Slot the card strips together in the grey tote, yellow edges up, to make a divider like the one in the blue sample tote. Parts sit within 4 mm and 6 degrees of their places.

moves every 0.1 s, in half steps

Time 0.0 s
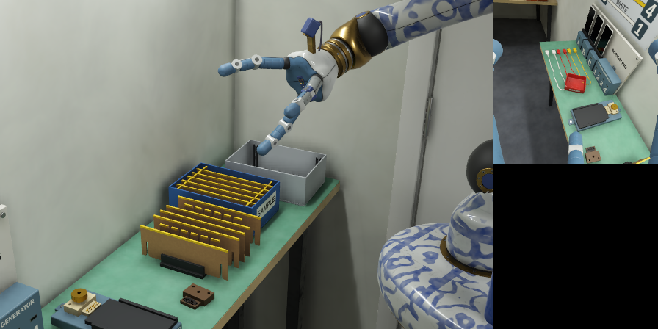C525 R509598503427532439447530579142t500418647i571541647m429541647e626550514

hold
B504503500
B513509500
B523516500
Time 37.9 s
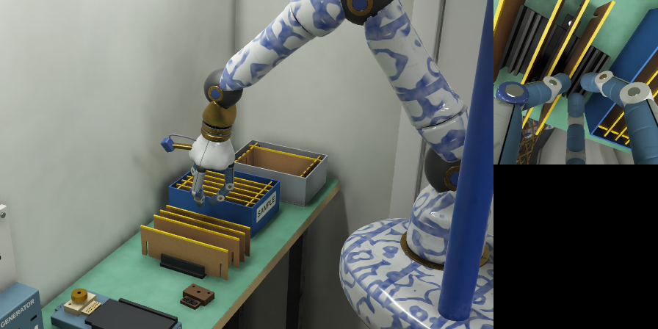C525 R484674573485598508545499589013t500486646i513507647m487507647e552562542

R506518497
R513536495497502500500
R508538497
R503532500500500500500t500502500i497499500m502498500
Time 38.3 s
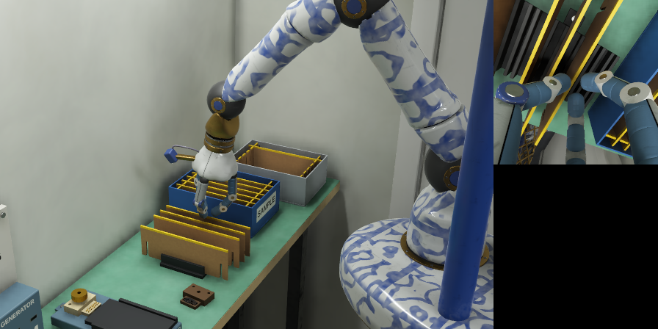C525 R485681572485599507546500589013t500486646i513507647m487507647e550563543

R501520499t500505500i495497500m504497500
R501508499m505497500
Rt500505500i495497500m505497500
R500502500t500499500i499500500m505497500
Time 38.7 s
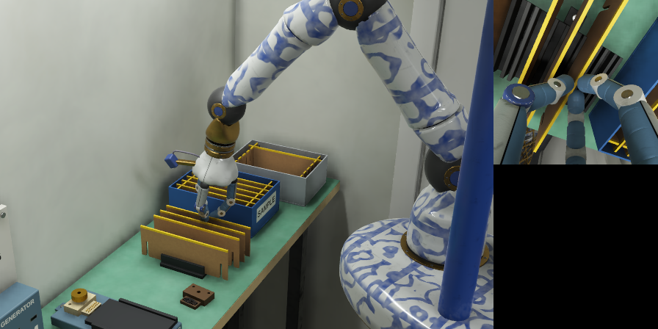C525 R485682572485599508546500589005t500489647i509505648m491506648e549564543

Ri500500499m506496499
Rt500505497i494496496m505496496
R500496500t500510496i489493494m509494493
R500476500t500514494i485491491m512492491
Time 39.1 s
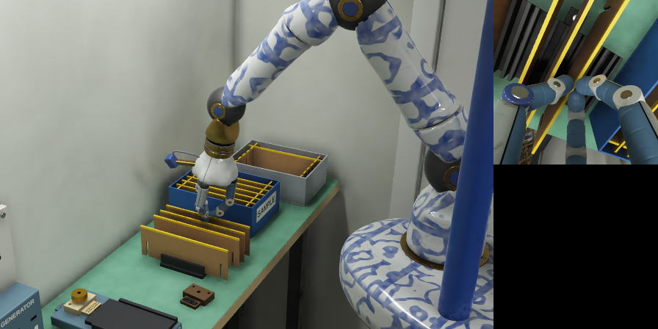C525 R485682572485599508546500589001t500490647i506504646m494504646e549564543

R501450501t500512494m513492491
R501424501
R501408501
R506406514m512492492
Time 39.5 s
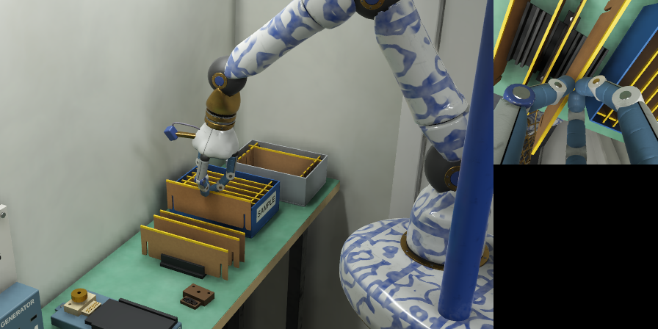C525 R486665573484598508546500589000t500490646i506505646m494504646e557559540

R516416533501500501500
R528448561
R536480582502500504500
R540496593502500504500
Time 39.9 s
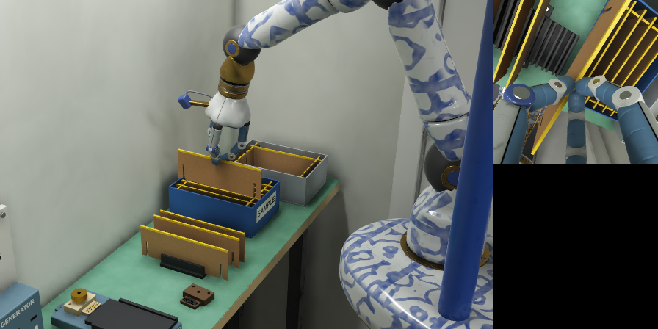C525 R492656587482598509546500589000t500490646i506505646m494504646e564556543

R544498594502500504500
R543498593503500503500
R543498593504500504500
R543500593503498506500
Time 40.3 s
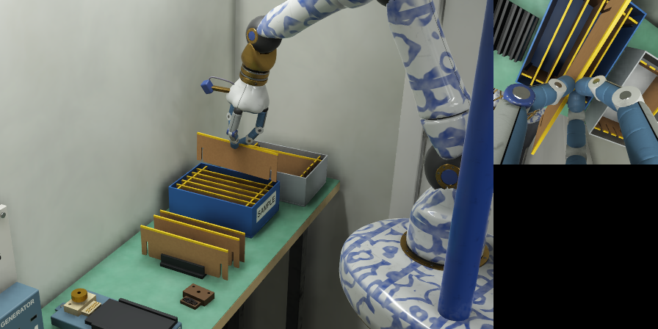C525 R501655607479597511545500589000t500490646i506505646m494504646e566556549

R543498593
R543498593503500503500
R543498593504500504500
R544498591503500506500
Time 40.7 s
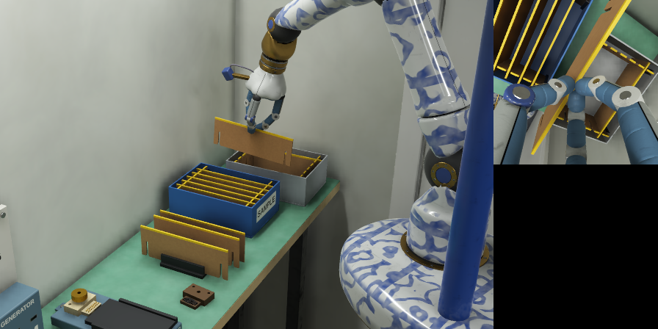C525 R511655627476596512545500590000t500490646i506505646m494504646e567559558

R544500591503500506500
R540498590
R538498583503500503500i486491491m511492493
R530500562503500503500
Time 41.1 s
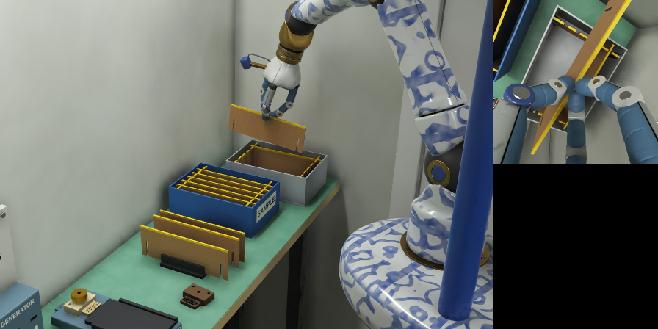C525 R519655646474596513545500590000t500490646i506505646m494504646e568563569

R520500540503500503500
R509498519
hold
R500500500
hold
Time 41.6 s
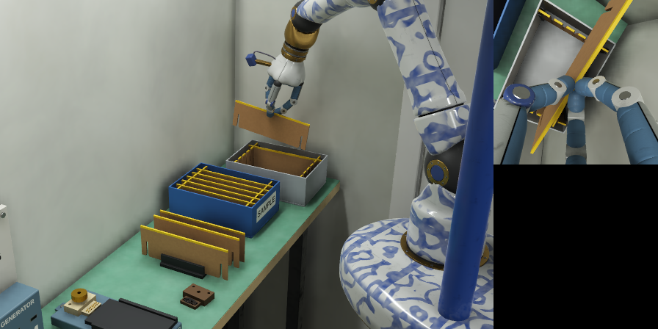C525 R521655650473595514544500590000t500490646i505505646m494504646e569565572

R503502500
R514516502497498497500
R527532503495496493500
R531540504495496493500t499511494m511493493
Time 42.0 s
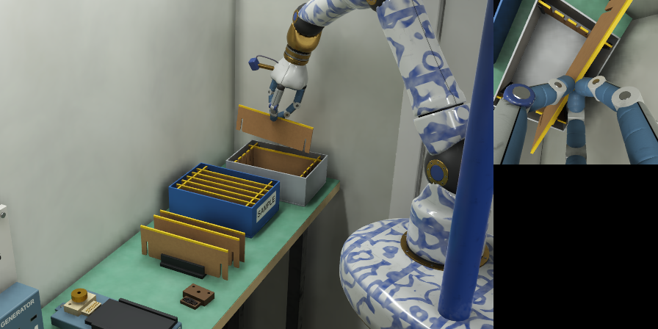C525 R524658650475596512543500590000t500490646i505505646m494504646e569566574

R527540503495498493500
R517534499497498494500
R508528500t499511494i486490490m513492491
R503526500498500496500
